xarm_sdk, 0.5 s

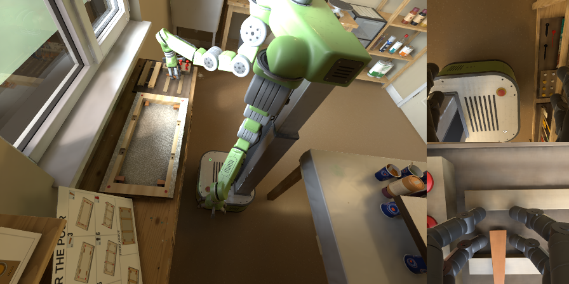R 455 -414 808, -25 -1 -97, -1 100 0, 25, tips 18 -21 147, 18 20 147, -18 21 146, -18 -21 147. L 148 348 572, 0 0 -100, 99 -11 0, 126, tips 18 74 147, 18 -74 147, -18 -74 147, -18 74 147. Base. Camera 276 654 1636, -9 -57 -82, -99 -5 14
right.set_servo_cartesian([454.9, -413.7, 808.0, -179.7, -14.5, -179.2])
right.set_gripper_position(168)
right.move_thumb(18.4, -20.5, 146.6)
right.move_index(18.4, 20.4, 146.6)
right.move_middle(-18.4, 21.0, 146.4)
right.move_ring(-18.4, -21.0, 146.5)
left.set_servo_cartesian([148.0, 348.2, 572.1, -179.9, -0.1, 83.5])
left.set_gripper_position(850)
left.move_thumb(18.4, 74.0, 146.6)
left.move_index(18.4, -74.1, 146.5)
left.move_middle(-18.4, -74.1, 146.5)
left.move_ring(-18.4, 74.1, 146.5)
base.move(0.0, 0.0, 0.0)

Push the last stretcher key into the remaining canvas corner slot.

right.set_servo_cartesian([454.7, -413.9, 807.5, -179.7, -14.5, -179.2])
right.set_gripper_position(40)
right.move_thumb(18.4, -10.3, 146.6)
right.move_index(18.4, 10.6, 146.7)
right.move_middle(-18.4, 17.8, 147.5)
right.move_ring(-18.4, -15.9, 146.7)
left.set_servo_cartesian([148.1, 348.1, 572.1, -179.9, 0.0, 83.5])
base.move(0.0, -0.2, 0.0)
